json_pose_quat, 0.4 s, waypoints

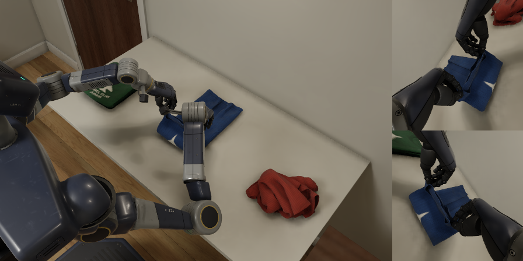R 576 -70 918, 0 0 -100, 84 54 0, 0, tips 17 44 124, 21 58 125, 5 56 125, -12 52 122, -28 54 109. L 565 74 918, 0 0 -100, -87 49 0, 0, tips 16 -44 124, 20 -58 125, 4 -53 125, -13 -51 122, -27 -53 109. Base. Camera -24 -636 1897, 47 44 -77, 69 -72 0
{"right": {"position": [0.576, -0.070, 0.918], "rotation": [0.000, 0.479, 0.878, 0.000], "gripper": 0.000, "thumb": [0.017, 0.044, 0.124], "index": [0.021, 0.058, 0.125], "middle": [0.005, 0.056, 0.125], "ring": [-0.012, 0.052, 0.122], "little": [-0.028, 0.054, 0.109]}, "left": {"position": [0.565, 0.074, 0.918], "rotation": [0.000, 0.505, -0.863, -0.001], "gripper": 0.000, "thumb": [0.016, -0.044, 0.124], "index": [0.020, -0.058, 0.125], "middle": [0.004, -0.053, 0.125], "ring": [-0.013, -0.051, 0.122], "little": [-0.027, -0.053, 0.109]}, "base": [0.000, 0.000, 0.000]}

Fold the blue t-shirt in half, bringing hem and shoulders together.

{"right": {"position": [0.614, -0.069, 0.918], "rotation": [0.002, 0.480, 0.878, 0.001], "thumb": [0.019, 0.077, 0.106], "index": [0.020, 0.041, 0.118], "middle": [0.004, 0.047, 0.121]}, "left": {"position": [0.603, 0.075, 0.917], "rotation": [-0.001, 0.505, -0.863, 0.000], "thumb": [0.020, -0.076, 0.106], "index": [0.020, -0.041, 0.118], "middle": [0.005, -0.043, 0.120]}}
